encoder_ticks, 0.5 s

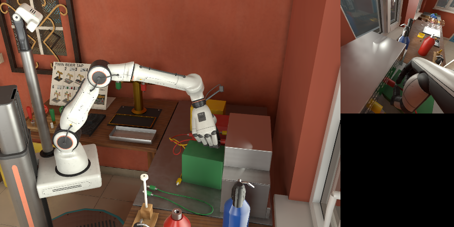R joints 11 26 80 -52 73 101, 729 -227 198, 44 7 -90, -33 -91 -23, 2, tips 24 49 154, 26 83 155, 9 61 104, -14 57 93, -30 55 84. Torso joints 409. Base. Camera 179 -1450 1072, 23 85 -48, 96 -27 -2
2173,2340,2962,1460,2882,3193,2,24,49,154,26,83,155,9,61,104,-14,57,93,-30,55,84,409,0,0,2048

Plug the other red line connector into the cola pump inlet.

2173,2340,2961,1460,2882,3193,0,25,52,153,27,79,155,8,62,106,-14,57,94,-29,55,84,409,0,0,2048
